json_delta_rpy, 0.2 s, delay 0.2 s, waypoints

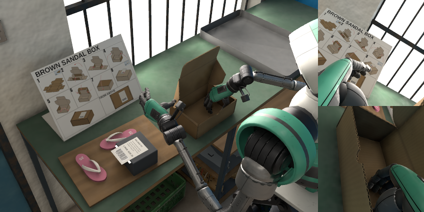R 439 -101 840, 4 -11 -99, 65 76 -6, 35, tips 15 22 124, 21 71 125, 4 72 126, -13 72 122, -27 75 109. L 547 139 989, 57 -78 -27, -82 -52 -24, 96, tips 17 13 122, 21 -104 125, 4 -103 126, -12 -104 122, -28 -101 104. Base. Camera -190 792 1867, 54 -48 -69, -66 -75 1

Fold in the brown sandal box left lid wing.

{"right": {"position": {"x": -1.8, "y": -2.1, "z": -11.5}, "rotation": {"roll": -1.0, "pitch": 1.1, "yaw": -0.1}, "grip": 0.43, "thumb": {"thumb_x": -0.1, "thumb_y": -0.7, "thumb_z": -0.3}, "index": {"index_x": 1.0, "index_y": 14.0, "index_z": 1.0}, "middle": {"middle_x": 0.0, "middle_y": 0.1, "middle_z": 0.1}, "ring": {"ring_x": 0.0, "ring_y": 0.3, "ring_z": -0.4}, "little": {"little_x": -0.1, "little_y": 0.1, "little_z": 0.0}}, "left": {"position": {"x": -7.5, "y": -29.1, "z": 17.3}, "rotation": {"roll": 6.9, "pitch": -11.0, "yaw": -10.3}, "thumb": {"thumb_x": 0.5, "thumb_y": -4.2, "thumb_z": 1.6}, "index": {"index_x": -0.1, "index_y": 0.9, "index_z": 0.0}, "middle": {"middle_x": 0.1, "middle_y": 0.2, "middle_z": -0.1}, "ring": {"ring_x": 0.1, "ring_y": 0.9, "ring_z": -0.2}, "little": {"little_x": -0.1, "little_y": -0.3, "little_z": -0.1}}, "base": {"forward": -0.1, "left": 0.2, "turn_left": 0.0}}
